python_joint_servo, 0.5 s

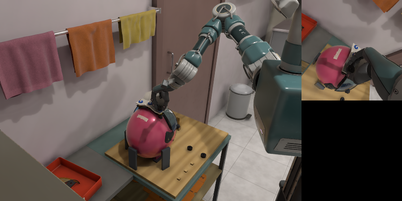R joints -43 118 26 136 50 -70 113, 435 -265 1083, 1 1 -100, 85 -53 0, 19, tips 13 30 124, 24 62 125, 6 67 126, -10 43 56, -22 41 51. Torso joints 821. Base. Camera 330 646 1639, 14 -86 -50, -99 -16 0
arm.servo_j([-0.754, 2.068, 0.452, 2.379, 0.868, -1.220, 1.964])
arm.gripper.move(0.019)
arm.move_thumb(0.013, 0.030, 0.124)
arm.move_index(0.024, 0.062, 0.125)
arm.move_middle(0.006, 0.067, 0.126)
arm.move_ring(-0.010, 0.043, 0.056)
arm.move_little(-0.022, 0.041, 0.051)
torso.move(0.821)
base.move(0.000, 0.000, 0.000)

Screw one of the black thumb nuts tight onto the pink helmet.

arm.servo_j([-0.755, 2.072, 0.455, 2.377, 0.873, -1.225, 1.971])
arm.gripper.move(0.031)
arm.move_thumb(0.014, 0.023, 0.124)
arm.move_index(0.024, 0.069, 0.125)
arm.move_middle(0.006, 0.072, 0.126)
arm.move_ring(-0.010, 0.042, 0.057)
arm.move_little(-0.022, 0.040, 0.052)
